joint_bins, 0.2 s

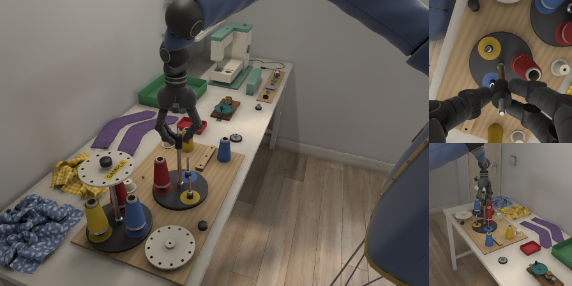R joints 115 7 -111 95 -70 23 143, 734 124 981, 0 0 -100, 82 57 0, 17, tips 0 -22 176, 15 19 178, -15 17 178. Torso joints 626. Base. Camera 223 684 1503, 45 -67 -58, -81 -58 4

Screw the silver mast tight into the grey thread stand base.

134 126 119 129 138 133 58 49 128 124 129 128 132 129 128 132 129 128 128 128 128
